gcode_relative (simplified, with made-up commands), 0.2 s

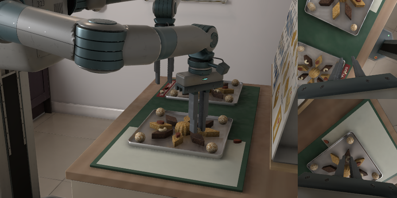R 632 -85 56, 0 1 -100, -71 -71 -1, 17. L 447 210 94, 0 0 -100, -84 -54 0, 34. Base. Camera 815 -1119 518, -29 90 -34, 95 31 0

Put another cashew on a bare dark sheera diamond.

T1 G91 G1 X0.3 Y-0.3 Z-8.0 A0.0 B0.0 C0.0 S14.5
